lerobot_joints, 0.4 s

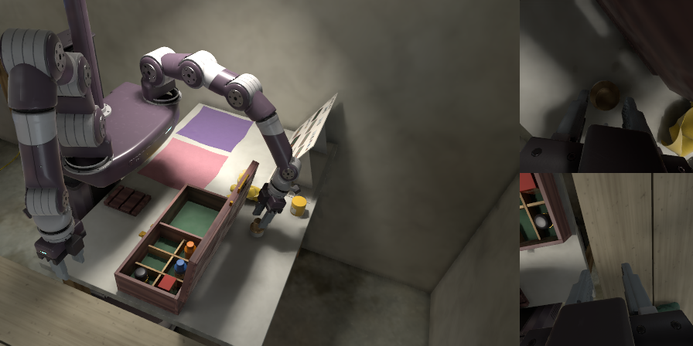R joints 63 9 29 122 -1 19 -63, 186 -437 243, 0 -1 -100, 1 -100 1, 42. L joints -10 74 9 60 19 51 -144, 500 56 70, -26 -21 -94, -65 76 0, 48. Torso joints 828. Base. Camera 718 -823 1060, -20 73 -66, 93 35 11
{"right_j1.pos": 63.2, "right_j2.pos": 9.5, "right_j3.pos": 28.9, "right_j4.pos": 122.2, "right_j5.pos": -0.6, "right_j6.pos": 19.1, "right_j7.pos": -63.0, "right_grip.pos": 45, "left_j1.pos": -9.6, "left_j2.pos": 74.2, "left_j3.pos": 9.2, "left_j4.pos": 60.2, "left_j5.pos": 19.0, "left_j6.pos": 51.0, "left_j7.pos": -144.1, "left_grip.pos": 51, "t1.pos": 828.4, "forward.pos": 0.0, "left.pos": 0.0, "turn_left.pos": 0.0}

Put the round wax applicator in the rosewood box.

{"right_j1.pos": 63.2, "right_j2.pos": 9.5, "right_j3.pos": 28.9, "right_j4.pos": 122.2, "right_j5.pos": -0.6, "right_j6.pos": 19.1, "right_j7.pos": -63.0, "right_grip.pos": 45, "left_j1.pos": -10.1, "left_j2.pos": 76.3, "left_j3.pos": 9.8, "left_j4.pos": 59.1, "left_j5.pos": 19.7, "left_j6.pos": 49.2, "left_j7.pos": -144.5, "left_grip.pos": 51, "t1.pos": 828.4, "forward.pos": 0.1, "left.pos": 0.1, "turn_left.pos": 0.0}
